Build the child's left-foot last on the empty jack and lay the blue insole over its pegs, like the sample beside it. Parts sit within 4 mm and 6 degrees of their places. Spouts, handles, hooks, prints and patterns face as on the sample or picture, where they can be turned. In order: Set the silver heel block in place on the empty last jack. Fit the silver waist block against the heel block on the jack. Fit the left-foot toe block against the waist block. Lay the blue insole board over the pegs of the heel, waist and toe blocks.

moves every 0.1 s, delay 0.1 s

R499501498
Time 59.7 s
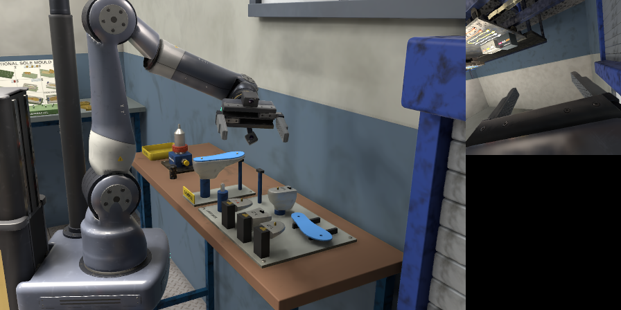C517 R511556468511522403599508513110e434502490

B496498502
B483498502
B467498501
B458500499
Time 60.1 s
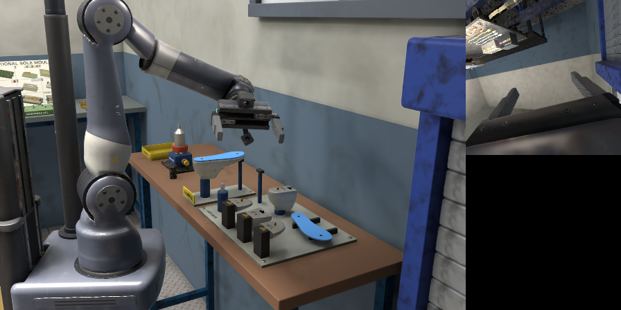C517 R503556467512522403599508514110e427502490

R500500502 B460501498
B471502498
B487502499
hold
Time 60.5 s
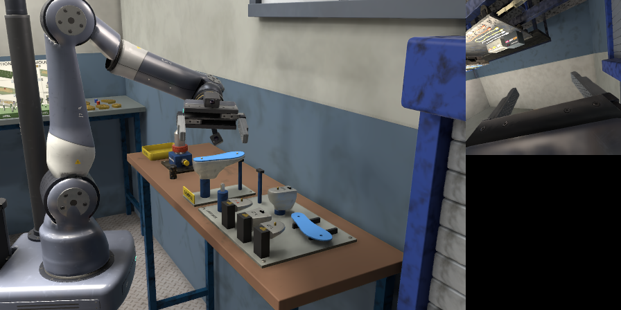C517 R490556466512522403599508514110e418502490

hold
hold
hold
R504506507506500497460
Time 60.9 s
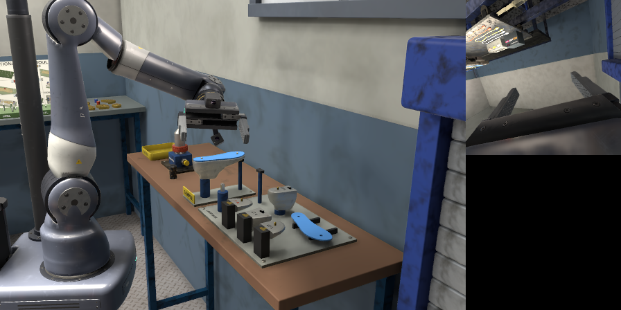C517 R491556467512522403599508514110e418502491

R509513515512500494460
R514519523520500490460
R517523528527502487500
R517524530530504486500
